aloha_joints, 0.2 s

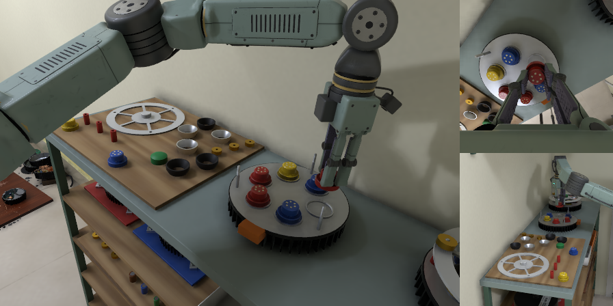R joints -9 113 87 80 68 96 -30, 700 -310 133, 0 0 -100, -67 -75 0, 29. Torso joints 618. Base. Camera 208 -468 433, 68 53 -50, 64 -76 7
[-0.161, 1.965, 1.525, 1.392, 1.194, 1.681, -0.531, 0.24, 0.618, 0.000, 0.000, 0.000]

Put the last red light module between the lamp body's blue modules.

[-0.163, 1.963, 1.525, 1.394, 1.195, 1.680, -0.531, 0.20, 0.618, 0.000, 0.000, 0.000]
